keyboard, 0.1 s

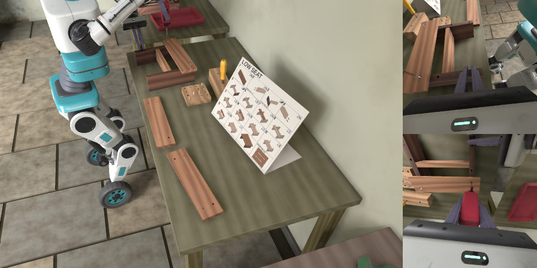R -183 741 1651, 30 95 8, -24 -1 97, 42. L -330 897 1593, 27 70 -66, -93 1 -37, 10. Base. Camera 998, 0 70 71, 100 0 0

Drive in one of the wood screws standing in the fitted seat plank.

R> x13
